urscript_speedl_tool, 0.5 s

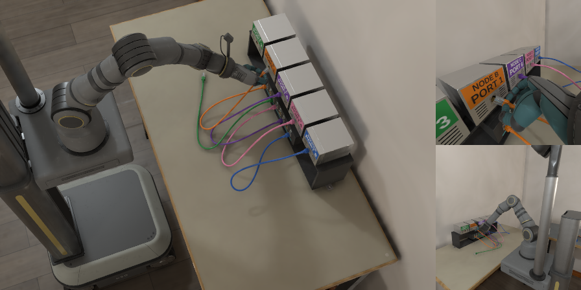R 169 1412 952, 69 56 46, 57 -3 -82, 2, tips 14 29 91, 16 49 93, 5 38 53. Base. Camera 2351, 2 89 45, 100 -2 0

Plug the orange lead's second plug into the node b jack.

speedl(in_tool([0.002, -0.001, 0.000, -0.01, -0.11, 0.11]), a=5)
rq_move(255)
set_thumb([0.000, 0.000, 0.000])
set_index([0.000, 0.000, 0.000])
set_middle([0.000, 0.000, 0.000])
set_base([0.000, 0.000, 0.000])
